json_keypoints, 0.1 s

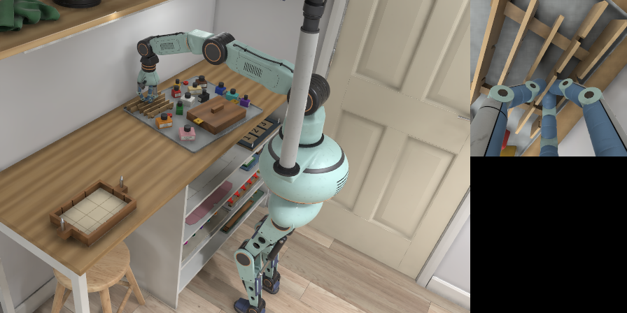R 699 24 32, 0 0 -100, 100 -10 0, 2, tips 0 -12 147, 7 5 147, -6 4 147. Base. Camera -476 1368 1115, 37 -71 -60, -83 -54 13
{"arm": {"points": [698.3, 24.3, 151.7, 687.6, 25.0, 31.6, 709.6, 22.9, 31.7], "thumb": [0.0, -11.5, 146.7], "index": [6.9, 4.5, 146.5], "middle": [-6.0, 4.4, 146.6]}, "base": [0.0, 0.0, 0.000]}

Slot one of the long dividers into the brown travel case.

{"arm": {"points": [698.2, 24.3, 152.7, 686.1, 25.2, 32.6, 711.2, 22.7, 32.7], "thumb": [0.0, 6.5, 136.7], "index": [-12.1, -7.5, 131.5], "middle": [11.0, -7.6, 132.6]}}
